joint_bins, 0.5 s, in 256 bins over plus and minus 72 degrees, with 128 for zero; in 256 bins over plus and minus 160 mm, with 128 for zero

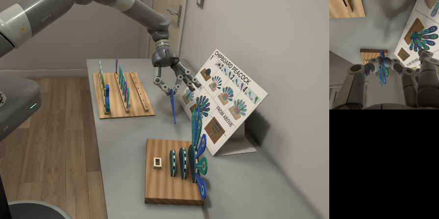R joints -63 56 -9 64 -59 93 16, 536 457 150, 39 -52 -76, 88 46 14, 0, tips 0 -13 175, 30 99 175, 0 8 178, -30 107 171. Torso joints 752. Base. Camera 672 -567 694, -12 84 -53, 97 21 11

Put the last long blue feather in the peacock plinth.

133 135 121 132 118 126 130 1 128 128 128 128 128 128 128 128 128 128 128 128 128 128 128 128
